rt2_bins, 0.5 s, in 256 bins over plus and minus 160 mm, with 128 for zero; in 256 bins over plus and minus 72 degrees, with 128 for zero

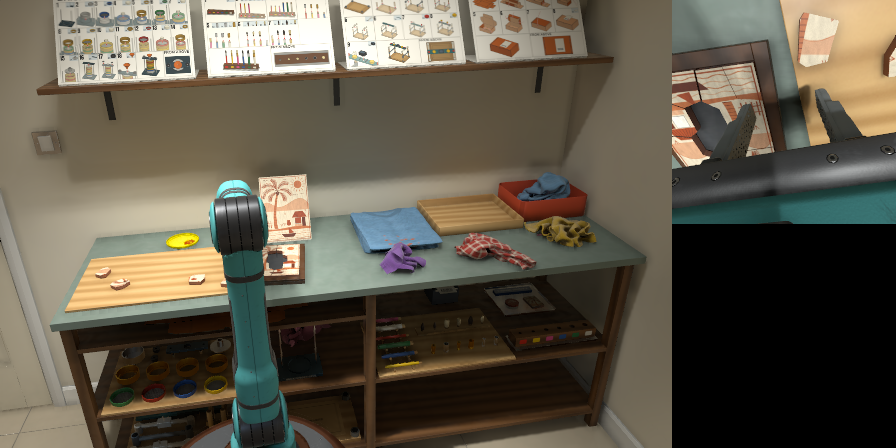R 422 317 68, 0 -1 -100, -61 80 -1, 66. Base. Camera -784 -725 905, 79 45 -42, 48 -88 -3

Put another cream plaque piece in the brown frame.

0 72 192 123 127 128 134 103 128 128 128
